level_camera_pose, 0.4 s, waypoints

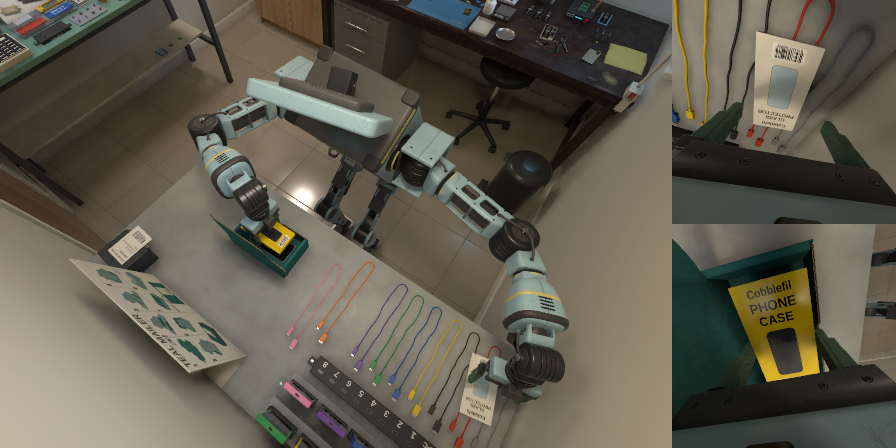R -224 935 437, 1 100 0, 56 0 83, 81. L 412 965 -12, -11 96 -25, 92 -1 -40, 110. Base. Camera 1883, -1 90 44, 100 1 0
R444734359501600500556500583081 L603741247489596475592499460110 B500500500

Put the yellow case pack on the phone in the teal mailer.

R445734358501600499556500583079 L603742247 B499500500
